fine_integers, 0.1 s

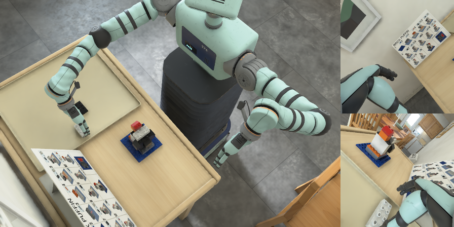R 624 -131 924, -1 1 -100, 12 99 1, 81, tips 13 -8 104, 18 87 105, 4 86 105. L 399 395 1218, 0 0 -100, -100 0 0, 81, tips 13 10 103, 18 -89 104, 3 -90 105. Base. Camera 876 514 2324, -36 -28 -89, -72 69 7
62407,-13108,92375,-1855,-31249,-125,8060,1287,-755,10402,1817,8683,10489,375,8628,10543,39903,39508,121826,22189,-22198,-2,8060,1268,1033,10331,1784,-8902,10426,347,-8952,10525,0,0,0

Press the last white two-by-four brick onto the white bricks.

62910,-13622,90597,-968,-31374,7,8060,1291,-802,10391,1814,8626,10530,378,8648,10541,39916,39524,121814,22179,-22192,0,8060,1268,1033,10331,1784,-8902,10426,347,-8952,10525,4,6,3
